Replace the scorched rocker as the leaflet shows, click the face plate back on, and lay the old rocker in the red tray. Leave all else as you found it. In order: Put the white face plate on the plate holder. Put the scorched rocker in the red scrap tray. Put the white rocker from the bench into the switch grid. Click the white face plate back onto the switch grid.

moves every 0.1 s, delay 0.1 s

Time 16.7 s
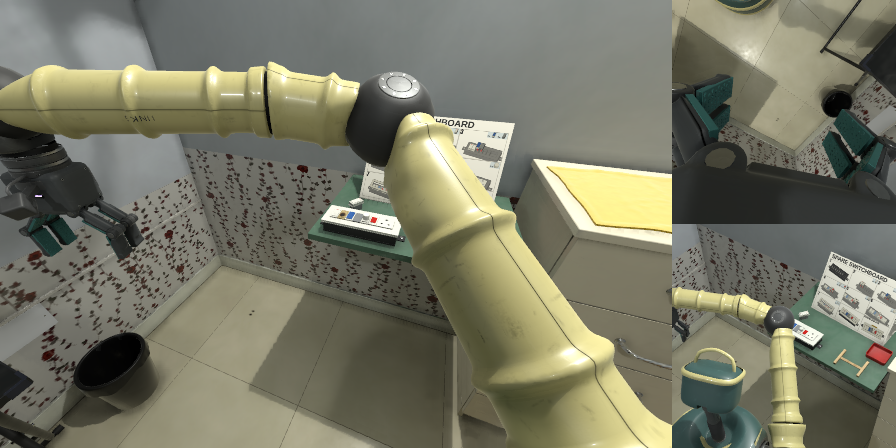C535 R395576333501600500400501504112e515525337

hold
R506500504500503500500
R516501509500507500500
R528501516500512500500
R536501522500516500500
R541501525499518500500
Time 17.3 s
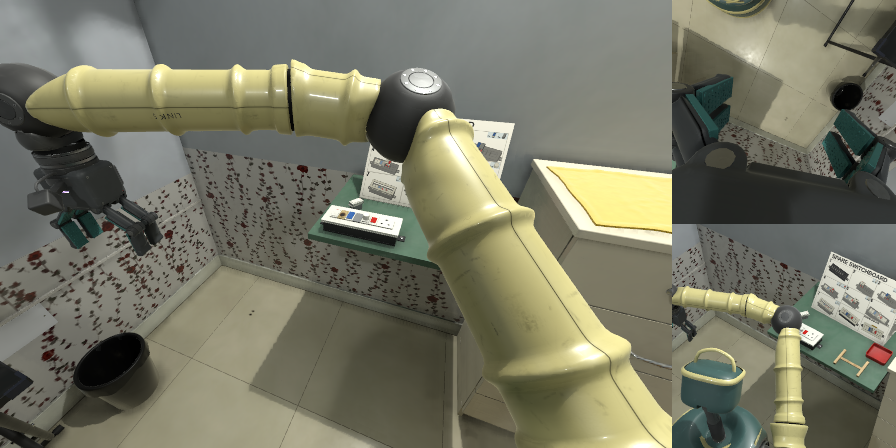C535 R404577338501600500402501518112e522524339

R543502525499519500500
R543502526500519500500
R542502525500518500500
R542502525500519500500
R542502526500519500500
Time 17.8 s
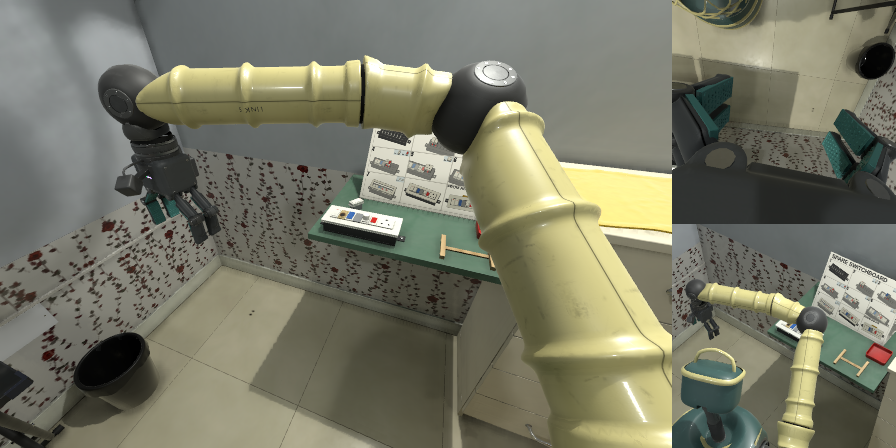C535 R428578352500600500414500551112e546522342

R542501526500518499500
R542501525500518499500
R542502525500519500500
R542502525500519500500
R542502526500518500500
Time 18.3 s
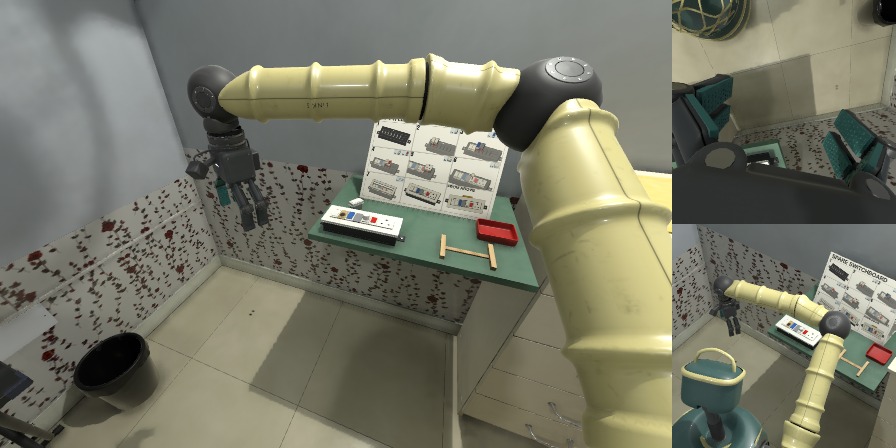C535 R451580367500600500438500579112e567521341

R541502525500518500500
R542502526500519499500
R542502525500519499500
R541502525500519500500
R542502526500518500500
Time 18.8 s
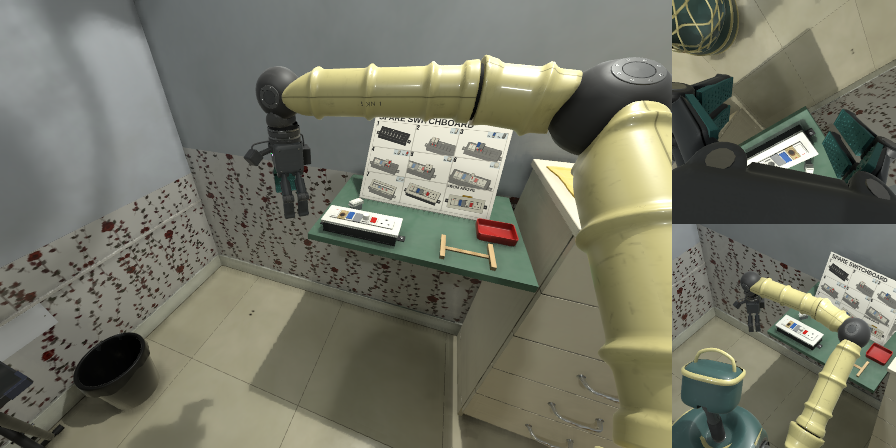C535 R474581381500600500470500596112e585521337

R542501526500518500500
R541502525500519500500
R541502525500519500500
R542502525500518499500
R542502525500518499500
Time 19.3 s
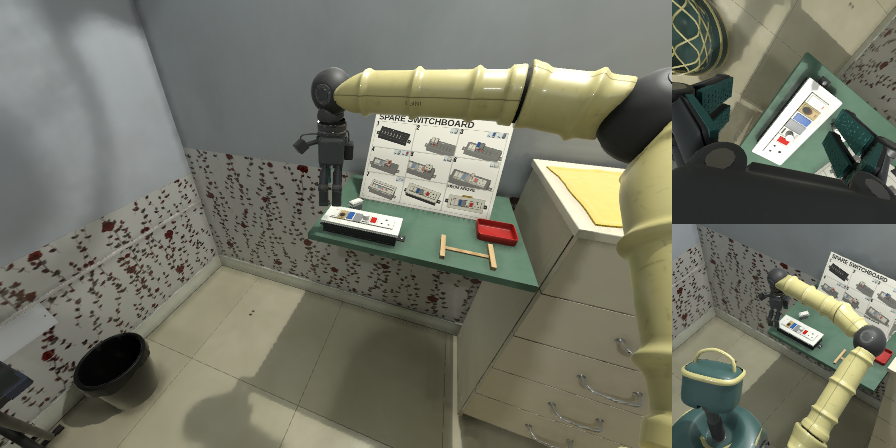C535 R497582395499600499506501600112e600522333

R541504524500518500500
R534511521501516500500
R525520515501511499500
R514520509500506499500
R504515503
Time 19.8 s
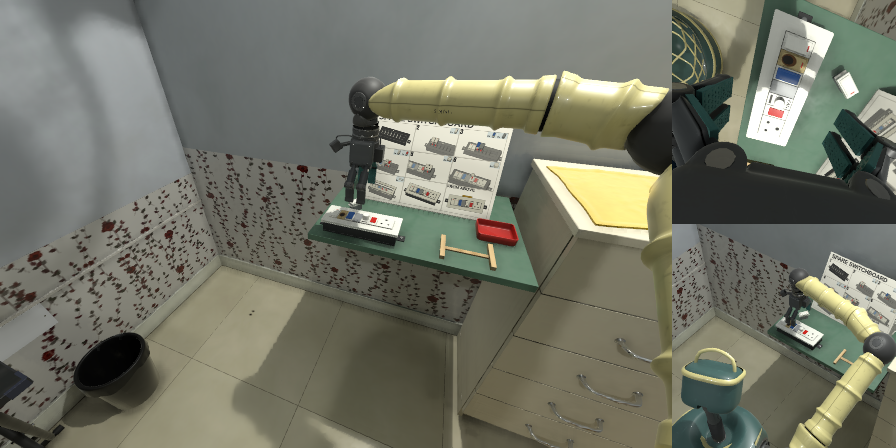C535 R516589406500600500533500594112e609525330

R500508500
hold
hold
R499502500500500500492
R498510498
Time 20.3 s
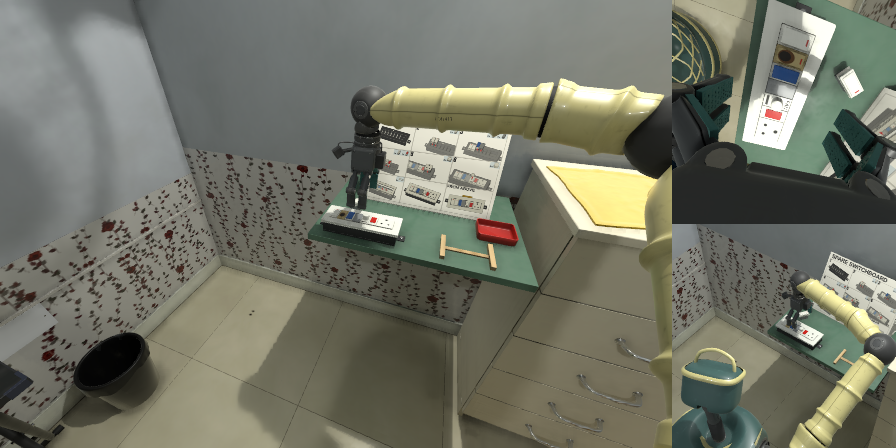C535 R516592406500600500534500594112e610527330

R498519497
R499526497
R499529497
R499526498
R499521499
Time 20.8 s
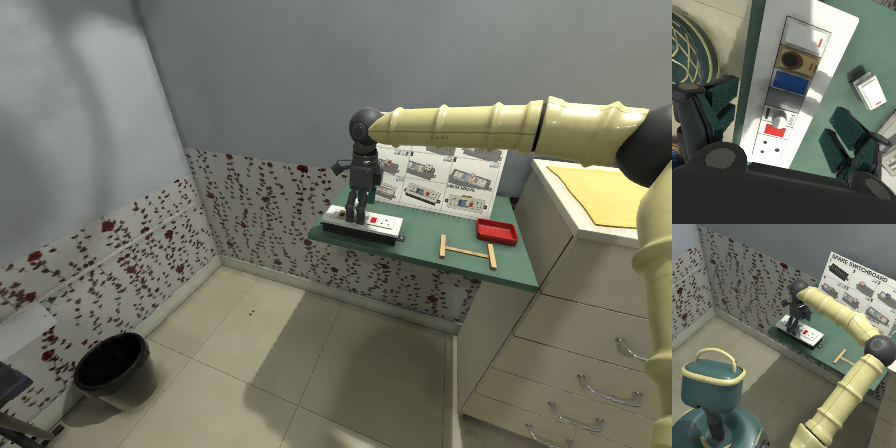C535 R515604405500600500534500594104e611531332

R500514500500501500500
R500508500
R499504500
hold
hold
